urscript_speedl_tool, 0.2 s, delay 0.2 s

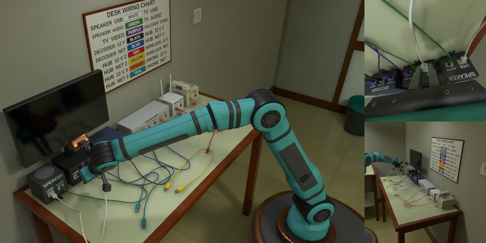R -355 836 906, -45 80 40, -65 0 -76, 15. Base. Camera 915, 0 54 84, 100 0 0

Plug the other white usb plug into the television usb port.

speedl(in_tool([-0.015, 0.001, 0.021, -0.03, -0.01, -0.04]), a=5)
rq_move(255)
set_base([0.000, 0.000, 0.00])
